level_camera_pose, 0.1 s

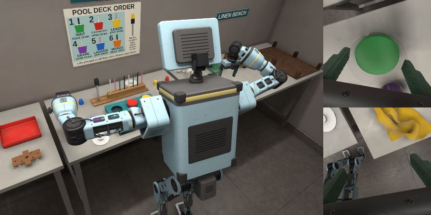R 511 822 1351, 0 100 0, 93 0 38, 110. L -453 1014 984, -1 100 0, -7 0 100, 92. Base. Camera 1086, 5 64 76, 100 -9 0
R628705588500600500593500538110 L387754496499600500493500600092 B500500500

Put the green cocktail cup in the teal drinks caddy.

L387747496499600500493500600080
